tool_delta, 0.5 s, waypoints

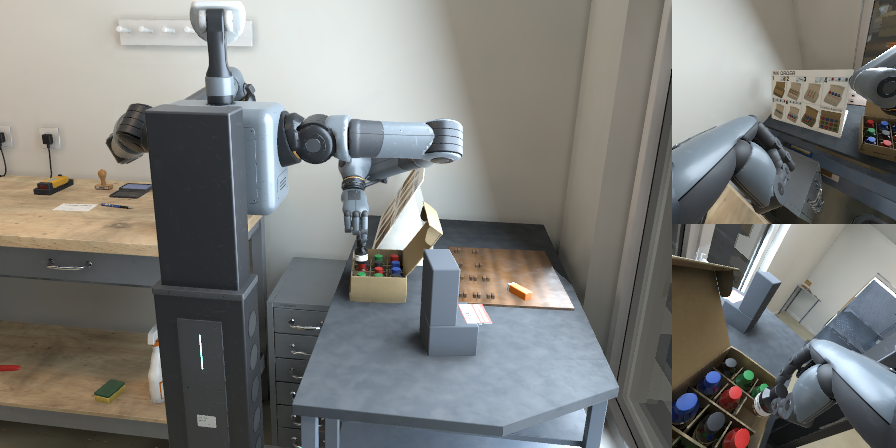R 66 578 1536, 2 99 -13, -4 -13 -99, 8, tips 16 29 123, 25 61 124, 6 45 63, -14 42 56. L -188 382 1802, 14 95 -29, -74 -9 -67, 0, tips 24 -44 80, 23 -47 124, 6 -44 75, -13 -40 67. Base. Camera 723, 0 33 94, 100 0 0

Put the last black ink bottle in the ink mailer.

R502500534507499500492t504520494i499483494m500500501r500500500 L500500500t500500500i500500500m500500500r500500500 B500500500
